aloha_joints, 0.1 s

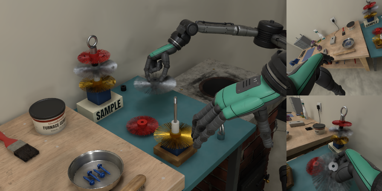R joints 101 64 -74 95 96 -55 36, 634 -215 140, -2 53 -85, 100 5 0, 14, tips 15 31 124, 15 74 125, 7 45 63, -10 43 56, -22 42 51. L joints 168 83 -87 103 100 -115 23, 362 403 385, 0 0 -100, -100 0 0, 96, tips 15 12 123, 21 -106 124, 4 -106 125, -13 -107 122, -28 -104 102. Torso joints 132. Base. Camera 380 930 793, 22 -82 -52, -97 -23 -5
[2.925, 1.444, -1.520, 1.806, 1.748, -2.016, 0.405, 1.00, 0.015, 0.012, 0.123, 0.021, -0.106, 0.124, 0.004, -0.106, 0.125, -0.013, -0.107, 0.122, -0.028, -0.104, 0.102, 1.767, 1.121, -1.287, 1.654, 1.673, -0.959, 0.633, 0.14, 0.015, 0.031, 0.124, 0.015, 0.074, 0.125, 0.007, 0.045, 0.063, -0.010, 0.043, 0.056, -0.022, 0.042, 0.051, 0.132, 0.000, 0.000, 0.000]

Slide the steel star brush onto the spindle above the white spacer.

[2.921, 1.449, -1.523, 1.812, 1.747, -2.012, 0.405, 1.00, 0.015, 0.012, 0.123, 0.021, -0.106, 0.124, 0.004, -0.106, 0.125, -0.013, -0.107, 0.122, -0.028, -0.104, 0.102, 1.838, 1.034, -1.265, 1.626, 1.805, -1.066, 0.504, 0.00, 0.017, 0.046, 0.119, 0.017, 0.059, 0.122, 0.007, 0.045, 0.063, -0.010, 0.043, 0.056, -0.021, 0.042, 0.051, 0.134, 0.000, 0.000, 0.000]
